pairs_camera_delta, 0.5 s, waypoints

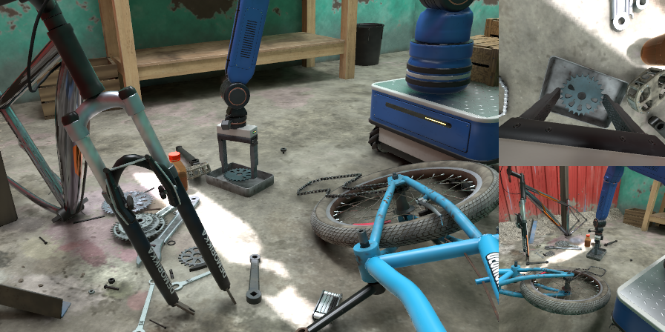R -34 20 1619, 4 92 39, -87 -16 47, 105. Camera 691, -4 -92 -39

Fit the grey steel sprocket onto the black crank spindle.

position x=+5 y=-82 z=-110 rotation rx=-4.3 ry=-4.5 rz=+11.6 grip=-10
